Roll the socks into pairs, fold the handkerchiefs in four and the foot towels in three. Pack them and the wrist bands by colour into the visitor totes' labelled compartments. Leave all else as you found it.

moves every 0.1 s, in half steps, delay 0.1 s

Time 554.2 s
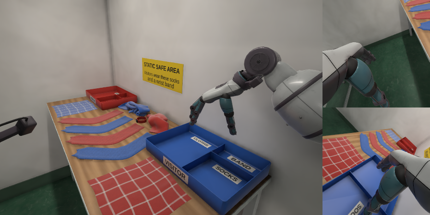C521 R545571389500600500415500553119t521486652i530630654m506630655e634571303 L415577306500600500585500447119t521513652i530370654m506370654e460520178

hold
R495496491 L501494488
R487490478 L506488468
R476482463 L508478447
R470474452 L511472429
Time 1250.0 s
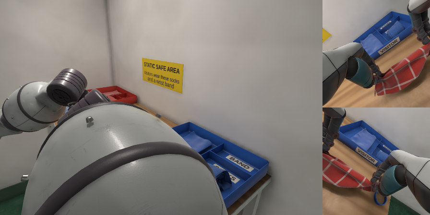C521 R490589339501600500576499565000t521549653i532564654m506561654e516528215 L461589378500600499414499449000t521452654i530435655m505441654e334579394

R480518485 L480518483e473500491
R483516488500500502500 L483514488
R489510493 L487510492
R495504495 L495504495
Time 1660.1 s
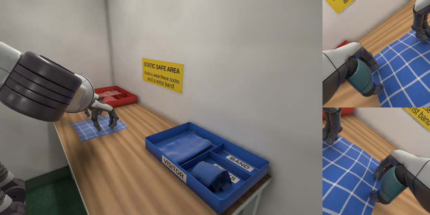C521 R425612462501600500577499563045t521526653i530590654m506590654e439526338 L395610502501600500417501444045t521475653i530410655m506410655e262574518

R500512500 L496518498502500500500
R500510500 L496512498
L498510500
L500504502
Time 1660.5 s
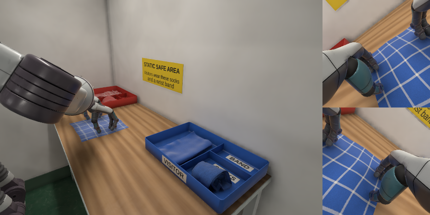C521 R425614462501600500577499564045t521526653i530590654m506590654e438527339 L394614502501600501417501444045t521475653i530410655m506410655e261574517

hold
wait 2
R500502500
R500504500 L500504500
R500506500 L500506500
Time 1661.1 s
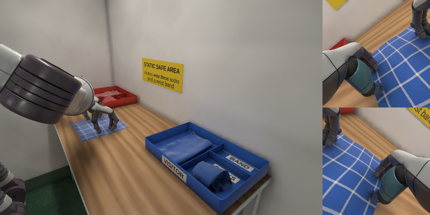C521 R425614462501600500577499564045t521526653i530590654m506590654e438527339 L394613502501600501417501444045t521475653i530410655m506410655e260574517

R500506500 L500508500
R500506500 L500506500
R500508500 L500508500
L500508500
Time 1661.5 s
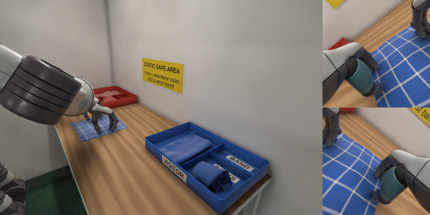C521 R425615462501600500577499564045t521525653i530590654m506590654e438528339 L394615502501600501417501444045t521475653i530410655m506410655e260575516

R500506500 L500508500
hold
Ri500499500
Rt501500501 L500506500500500500500
Lm499500500
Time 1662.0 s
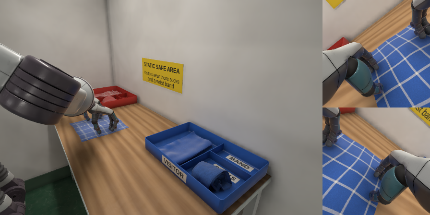C521 R425615462501600500577499564044t521526653i530590654m506590654e438528339 L394615502500600501417501444044t521474653i530410655m506410655e260575516

hold
R502504500
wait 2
L502504500t501500501
Li500501500
hold
Rt501500500 L500506500
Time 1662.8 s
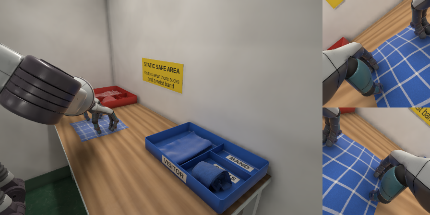C521 R425615462501600500577499564044t521526654i530590654m506590654e438528339 L394615502500600501417501444044t521474654i530410655m505410655e261575516

hold
R500506500 Li500499500
Lt501501500
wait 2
Rt500504500i500497500m500497500 Lt501495500i500504500m501504500
Rt500508500i500494500m500494500 Lt500491500i500507500m501507500
Rt500511500i500491500m500491500 Lt500488500i500510500m500510500
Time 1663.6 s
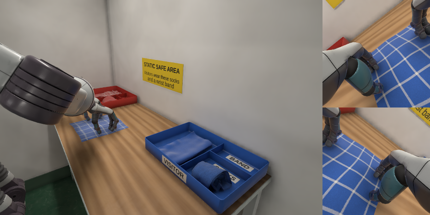C521 R425615462501600500577499564040t521527654i530587654m506587654e438528339 L394615502500600501417500444038t521471654i530413655m506413655e261575516

Rt501513499i500490500m500490500 Lt500488500i500511500m500511500
R504506500t501507498i500497499m500499499 Lt501493498i500504499m500502499
Rt502518495i500490497m500495498 Lt502481494i500512496m500506497
Rt503528491i500484495m500492497 Lt503472490i500518494m500509496
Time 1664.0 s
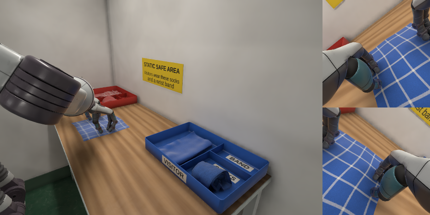C521 R425615462501600500577499564019t522539652i530577653m506580653e438528339 L394615502500600501417501444014t522458652i530424653m506422653e261575516

Rt503527490i499483494m500490497 Lt503475491i500517495m500510497
R500502500t502516493i499489496 L500502500
R498504500t502512496m500496500 L498504500t502490496i499509497m500502500
R498506500t502508498i500491497m500499501 L498506500t501497499i499506498m500500501
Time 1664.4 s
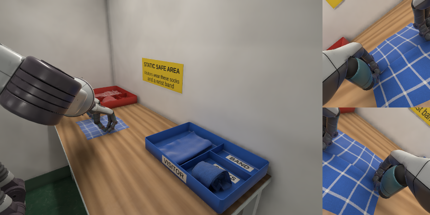C521 R425615462502600500577499564000t522556647i529570652m506570651e438528339 L394616502501600501417501444000t522444648i530431652m506431651e260575516

R500508500t502506499i500491498 L500508500t501501502i499503500m500499502
R500510500t501502500i500493499m500500501 Lt501504503i500501500m500498502
Rt501498502i500496500m500501502 L498510500t501505503i500500501
R498508498t501496502i500499500 Lt501505502i500499501
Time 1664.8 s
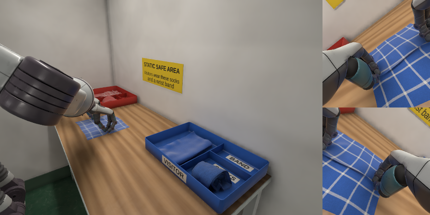C521 R426615462502600501577498564000t521554649i529569653m506570652e438528339 L394616502501600501417502444000t521448650i530432653m506430653e260575516

Rt501496502i500500501m500501501 L498508500t500505502i500498501m500499501
Rt500496502i500501501 Lt500505502
Rt500495502i501502501m500502501 Lt500505502i500497501
R500508500m500501501 L500508500
R500506500t500495502m500501501 L500506500t500506502
hold
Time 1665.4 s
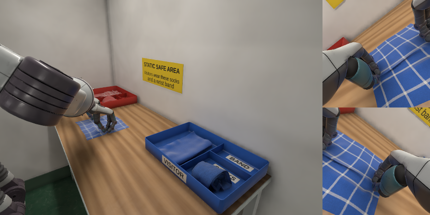C521 R425615462502600501577498564000t522550651i530569653m506571653e438528339 L394615502501600501417501444000t521449651i530431653m506429653e260575516

Rt499495502i500502501
hold
R498506498 L498506500i500498501
hold
hold
Lm500500501
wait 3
R500506498500500502500
R500506498498500504500 L500506500
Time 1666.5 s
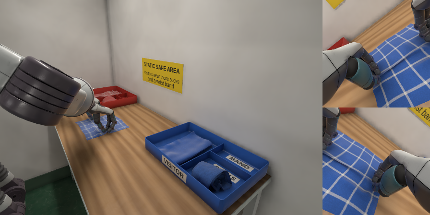C521 R425615462502600501577498564001t522550652i530570654m506572654e438528338 L394615502501600501417501444001t522451652i530430654m506429654e260575516

L500506500500500502500
R500506500
hold
L498504500
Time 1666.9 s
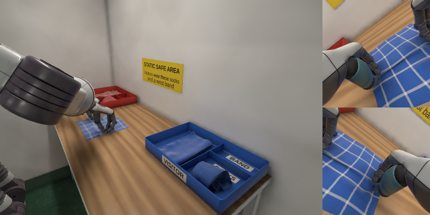C521 R425615462500600500577500564002t522548652i530570654m506572654e438528339 L394615502500600501417501444002t522452652i530430654m506429654e261575516

R500504500
hold
hold
R498504498
Rt500494501i500505501m500504501 Lt500506501i500496501m500496501
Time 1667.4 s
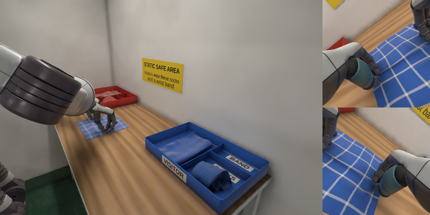C521 R425615462500600500577500564003t521548653i530570654m506572654e438528339 L394615502500600501417501444003t522453653i530429654m506429654e261575516

R496504498t500487501i500511501m500510501 L496506500t500513501i500489501m500489500
R497504496t500483500i500515500m500514500 L496506498t500517500i500485500m500485500
R497506496t500485500i500513500m500512500 L496506498t500515500i500486500m500487500
Rt500489500i500510500m500509500 L496506498t500513500i500489500m500494500
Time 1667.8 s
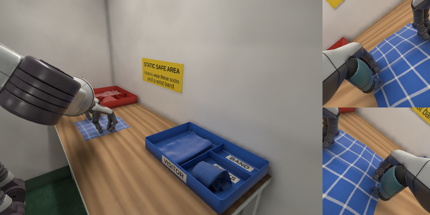C521 R425615462500600500577500564031t521533653i530583654m506584654e438528338 L394615502500600501417501444030t521466653i530416654m506415654e260575516

R498504498t500492500i500508500m500506500 L496504498t500510500i500493500m500497500
R498504496 L496504498i500495500m500498500
R497504496i500504501m500503501 L496504498
Rt500505500i500500501m500501501 L496504498t500496500i501500500m500501500
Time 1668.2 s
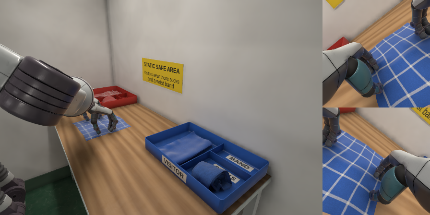C521 R424615461500600500577500564044t521526653i530590654m506589654e438528338 L393615501500600501417501444043t521474652i530410654m506412654e260575516

R496506498t501514498i500494499m500497499 L496504498t501488499i500506499m500504499
Rt502523495i500487497m500493498 L496504498t502479496i500512498m500507498
R497506496t502522494i500486497m500492498 L496504498t502476494i499515497m500507498
R497504496t499490502i500503501m500501501 L496502498t501487497i500509498
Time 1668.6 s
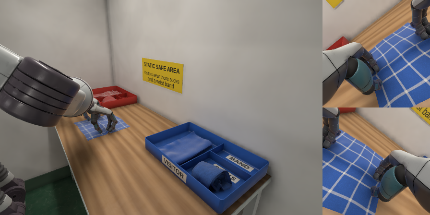C521 R424615461500600500577500564014t523547649i530578652m506583652e438528338 L392616501500600501417501444014t523454649i530421652m506419652e259575516

R497504496i500509503m500504503 L496502498t498516504i500492502m500494502
R497504496m500505503 L496502498
R497508496i500506501m500504502 L496506498
R496508498i500504501 Lt500509501i500496501m500497501
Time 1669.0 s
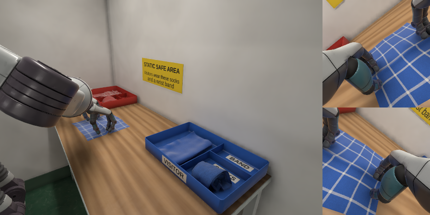C521 R423615460501600500577499564036t521530653i530586654m506586655e437528337 L392615500500600501417501444031t521466652i530415654m506414654e258575516

R496508498i500504501m500503501 L496508500t500507501i500497501
Lt500508501m500498501
Li500497501
Ri500502500 L500510500t500506502
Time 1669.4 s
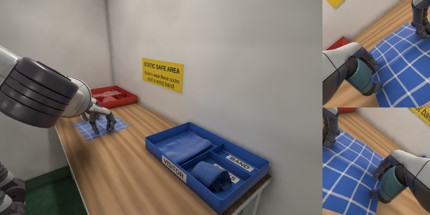C521 R423615460501600500577499564038t521529653i530588655m506588655e437528337 L391615500501600501417501444037t521470653i530414654m506413654e258575516

hold
Ri500501500m500500501
Rt500499500i500502500m500501500
R500506500t500495500i500506500m500506500 L500508500t500510500i501494500m500495500
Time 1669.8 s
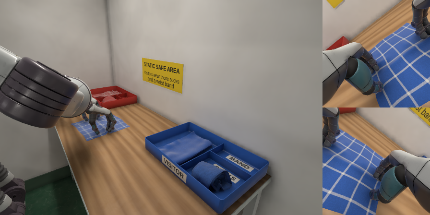C521 R423615460501600500577499564039t521529653i530588655m506588655e437529337 L391615500500600501417500444037t521470654i530413655m506413655e258575516

R500502500t500491500i500511500m500510500 L500504500500498500500t500514500i501489500m500491500
R502496502t500490500i500512500m500511500 L502498502t500519500i501485500m500486500
R503490504t500494500i500509500m500508500 L504492502500498500500t500518500i500485500m500486500
R505486507500498502500t500499500i500501500m500503500 L505488505500498500500t500506499i500492499
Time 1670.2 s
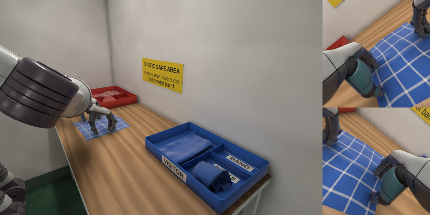C521 R423614460500600500577500564060t521519653i530600654m506599654e438528337 L391614500500600500418500443069t521488654i531398655m506399655e258575516

R507488507i500496500m500497500 L506488503498498500500t500496500i499502500m500501500
R511494507m500496500 L507492505498498502500t500493500i499505500m500505500
R513498510500498500500i500497500 L511496507500498502500i500505500
R515500512 L513500508500498500500t500497500
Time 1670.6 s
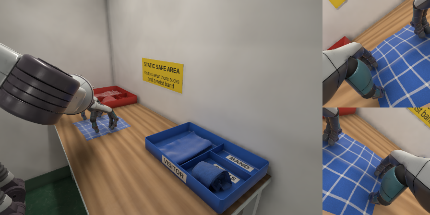C521 R425612462500600500576500565056t521520653i530596655m506596654e438527337 L393612502499600500419499442063t521484653i530400654m506400655e261575516

R515500512m500499500 L513502508500498500500i500501500
R513502510 L511504507500498500500
R509506505500498500500 L507506507
R506512503 L504510502
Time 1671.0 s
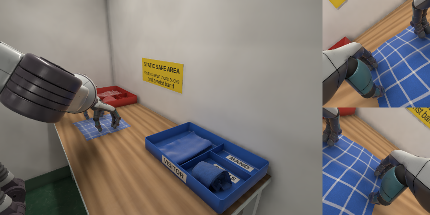C521 R428612464500600500576500565055t521520653i530596655m506596654e439527339 L396613503500600500419499441061t521483653i530401654m506401655e263576516

R502512502 L502510502
R500512500 L502510500
R500510500 L500510500
R500508500e503496504
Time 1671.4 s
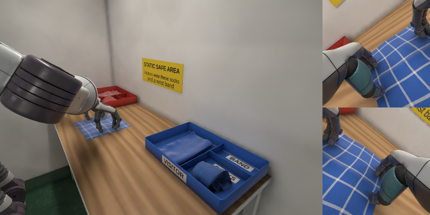C521 R428614464500600500575500566055t521520653i530596655m506596654e438528339 L396615503500600500419500441061t521483653i530401654m506401655e263576515

R500504500e503494504
Re502498502 L500502500
hold
hold
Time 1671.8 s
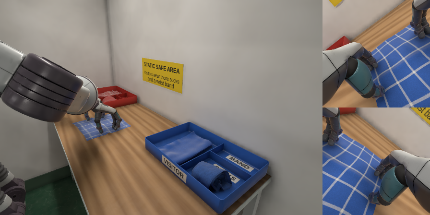C521 R428615464500600500575500566055t521520653i530596655m506595654e439527340 L396615503500600500419500441061t521483653i530401654m506401654e263576515

hold
hold
hold
Lm500501500
R498504498
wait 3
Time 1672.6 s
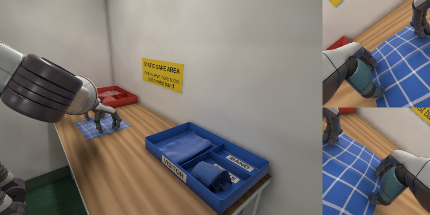C521 R428615464500600500575500566055t521520653i530596655m506595654e439527339 L396615503500600500419500441061t521483653i530401654m506402654e263576515

hold
L500504500
R500506500 L500506500
L500508500
R498506498498500502500 Lm500499500
hold
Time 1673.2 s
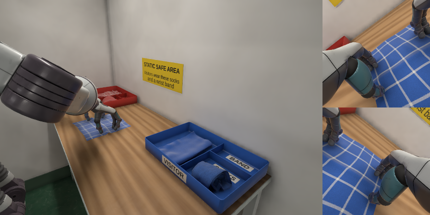C521 R428615464500600500575500566055t521520653i530596654m506595654e439527339 L396615503500600500419500441061t521483653i530402654m506402654e263576515

R500508500m500501501 Lm500499501
hold
R500506500
hold
Ri500499501
L500506500
Rm500502501
Ri501499500
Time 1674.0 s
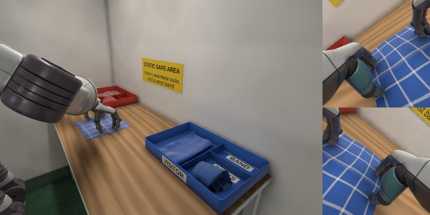C521 R428615464500600500575500566055t521520653i530595655m506596655e439527339 L396615503500600500419500441061t521482653i530401655m506402654e263576515

hold
hold
Li501500501
Ri500500499 Lm500499501
R500506500500500502500
Rm500501500
Ri500501500
R500506500
hold
Li500500499m500498500
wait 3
R500506498 L500506500500500500500
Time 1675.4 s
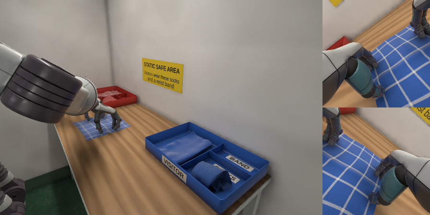C521 R428615464500600500575500566055t521520653i530595654m506596654e439527339 L396615503500600500419500441061t521482653i530402654m506401654e263576515

Ri499500501
R500508500 L500508500m500498501
R500508500
Ri500501500
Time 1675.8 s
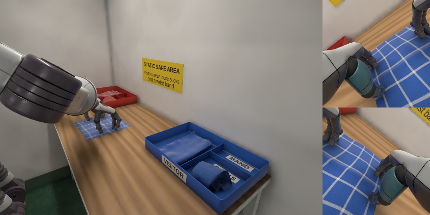C521 R428615464500600501575499566055t521520653i529595655m506596654e439527339 L396615503500600501419501441061t521482653i530402654m506401654e263576515

Lm500499501
Lt500501500
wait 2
Rm499500501
R500506498498500500500
hold
Ri500501500
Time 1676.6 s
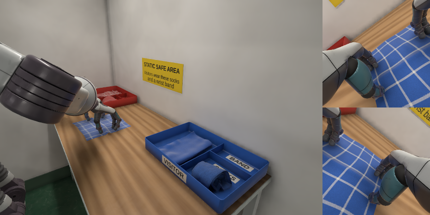C521 R428615464501600501575499566055t521520653i530595655m505596655e439528339 L396615503501600501419501441061t521483653i530402654m506401655e263576515

R502508500 L498506500
Rm500500501
hold
Rm501501501
Rt501500501
Lt500500499
Rm500501500 Lt500500499
L500508502t500499500
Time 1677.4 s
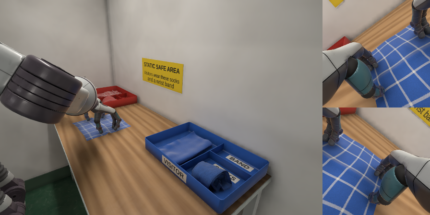C521 R428615464501600500575499566055t521521654i530596655m506595655e439527339 L396615503501600501419501441061t521483653i530402654m506401655e262576515

Ri500499500
R500506498m500501500 L500508500500500500500
Rt501500500
Rm500501500 Lt500500501m499499500
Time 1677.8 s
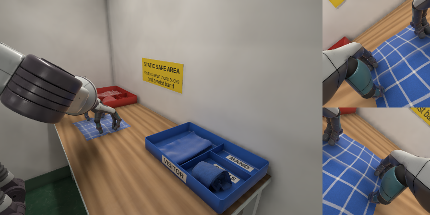C521 R428615464501600500575499566054t522521654i530596655m506596654e439527339 L396615503501600501419502441061t521482653i530402654m506401655e262576514

R500508500t500500499
Rt500499499
hold
Lt501501500
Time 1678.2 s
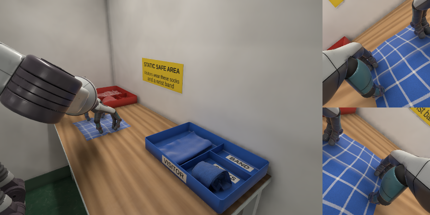C521 R428615464501600500575499566055t522520653i530595655m506596654e439527339 L396615503501600501419501441061t521482654i530402654m505401655e263576515

Lm501500500
Lt501501499
Rt500500501i501500500
hold
R500508500
hold
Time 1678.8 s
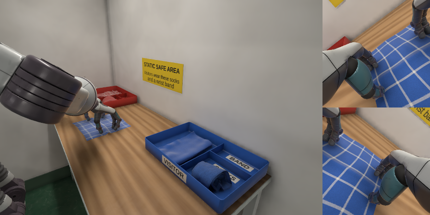C521 R428615464501600500575499566055t521521653i530595655m506596654e439527339 L396615503501600501419501441061t521483653i530402654m506401654e262576515

L498510500
Rm500500501
Lt500500501m500501500
Ri499500500 L500510500m500501500
R500510498500500502500
hold
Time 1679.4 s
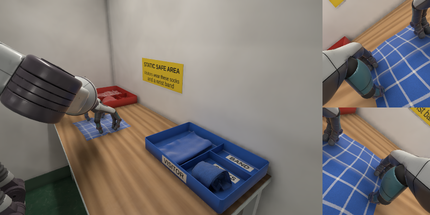C521 R428615464501600500575499566054t521521654i530595655m506596655e439527339 L396615503501600501419501441061t521482653i530402654m506401654e262576515

hold
Rt500503500i500497500m500497500 L500510500500500500500t500497500i500503500m500503500
Rt500505500i500495500m500495500 Lt500495500i500505500m500505500
R500508500i500495500m500495500
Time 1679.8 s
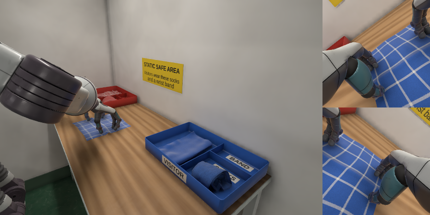C521 R428615464500600500575500566051t521522654i529593655m506593654e439527339 L396615503500600500419500441058t521482653i530404654m506404654e263576515

Rt500505500i500495500m500495500 Li500505500m500504500
Rt500505500i500495500m500495500 L500508502t501495500i500504500m500504500
Rt500505500i500495500m500495500 Li500504500m500504500
Rt500506499i500495500m500495500 Lt501495500i500504501m500504501
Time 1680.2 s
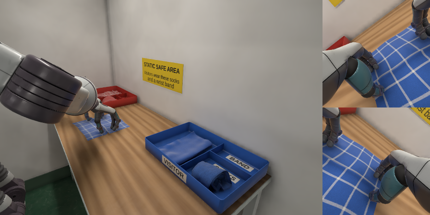C521 R428615464500600500575500566041t521526654i529587655m506587654e439527339 L396615503500600500419500441050t521480653i530409654m506409654e263576515

Rt500506499i500495500m500495500 Lt500494500i500504501m500504501
Rt500506500i500495500m500495500 L500510502i500505500m500505500
Ri500495500m500495500 Lt500495500i500507500m500506500
R498510498t500504500i501495500m500495500 Lt500494500i500507500m500506500
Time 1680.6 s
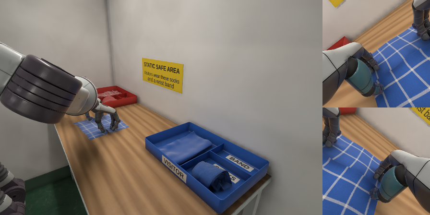C521 R428615464500600500575500566028t521532653i529581654m506580654e439527339 L396615503501600500419501441040t521475654i530415655m506415655e262576515

Rt500505500i501495500m500495500 Li500506500m500505500
Rt500505500i500495500m500495500 Lt500494500i500507500m500506500
Rt500505500i500496500m500495500 Lt500493500i500507500m500506500
Rt501506500i500495500m500495500 Lt500493500i500507500m500505500
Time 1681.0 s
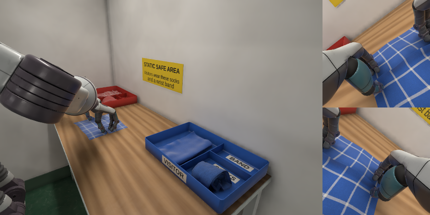C521 R427615464500600500575500566019t521535654i530575654m506574654e439527339 L396615503501600500419501441028t521471654i530423655m506423655e262576515

R504508500t501507499i500495500m500495500 L500510502t500492499i500507499m500506499
Rt501508499i500495500m500495500 Lt500491499i500507499m500506499
Rt500507499i500495500m500495500 Lt500491499i500506500m500505500
Rt500505500i500496500m500495500 L502508502i500505500m500504500
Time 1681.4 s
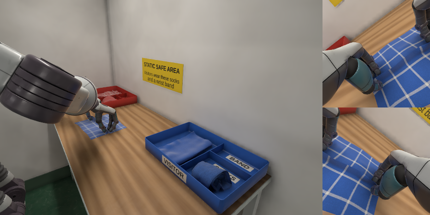C521 R428615464500600500575500566006t522542653i530568654m506568654e439527339 L396615503500600500419500441015t521466654i530432655m506430654e262576515

Rt500504500i500495500m500495500 Lt500493500i500505500m500504501
R500510498t500504500i500495500m500495500 Lt500494500i500506500m500505500
Rt500505500i500495500m500496500 Lt501493500m500505500
R500510500t500506500i500496499 L502510502t501491499m500506499
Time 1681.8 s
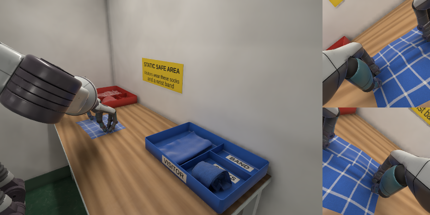C521 R428615464500600500575500566000t521545654i530564655m506563655e439527339 L396615503500600500419500441004t521461654i530438654m506435655e262576515

Rt501512497i499492497m500496498 Lt501491499
Rt503524491i499484493m501491495 Lt501491499m500503500
R502510498t504535485i498477490m501488494 Lt500491499
R502508498 Lt500491499
